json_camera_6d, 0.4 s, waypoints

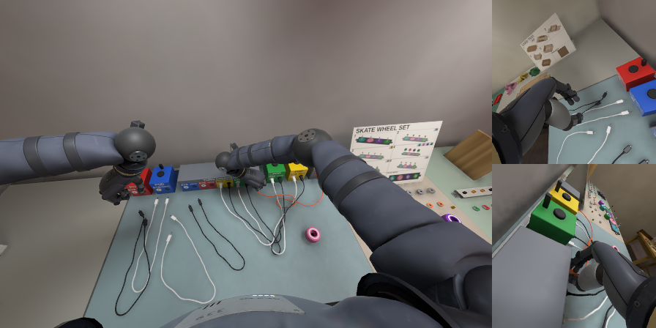R 46 97 750, 8 60 80, 99 1 -11, 5, tips 13 36 124, 23 56 126, 6 56 125, -10 42 56, -22 42 51. L -342 87 498, -1 60 80, 96 -22 18, 24, tips 15 -27 124, 23 -66 125, 6 -67 125, -10 -40 66, -21 -39 60. Base. Head -7 50. Camera 681, 0 -64 -77
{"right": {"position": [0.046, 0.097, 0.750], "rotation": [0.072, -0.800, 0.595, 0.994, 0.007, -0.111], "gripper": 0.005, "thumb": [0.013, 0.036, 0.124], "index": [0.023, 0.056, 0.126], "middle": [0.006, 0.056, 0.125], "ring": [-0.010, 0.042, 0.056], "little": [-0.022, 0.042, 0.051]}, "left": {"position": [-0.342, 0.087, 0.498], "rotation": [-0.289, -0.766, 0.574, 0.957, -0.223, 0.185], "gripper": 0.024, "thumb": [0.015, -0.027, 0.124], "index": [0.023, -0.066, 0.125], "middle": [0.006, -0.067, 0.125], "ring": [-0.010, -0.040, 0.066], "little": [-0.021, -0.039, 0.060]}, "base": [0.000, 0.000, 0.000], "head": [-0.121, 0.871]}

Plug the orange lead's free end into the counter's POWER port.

{"right": {"position": [0.044, 0.091, 0.755], "rotation": [0.072, -0.801, 0.595, 0.994, 0.007, -0.111], "gripper": 0.000, "thumb": [0.016, 0.053, 0.118], "index": [0.021, 0.046, 0.122], "middle": [0.005, 0.049, 0.121], "ring": [-0.011, 0.041, 0.057], "little": [-0.021, 0.042, 0.051]}, "left": {"position": [-0.342, 0.087, 0.498], "rotation": [-0.289, -0.766, 0.574, 0.957, -0.223, 0.185], "gripper": 0.025, "thumb": [0.015, -0.027, 0.124], "index": [0.024, -0.067, 0.125], "middle": [0.006, -0.067, 0.125], "ring": [-0.010, -0.040, 0.066], "little": [-0.021, -0.038, 0.060]}, "base": [0.000, 0.000, 0.000], "head": [-0.121, 0.872]}
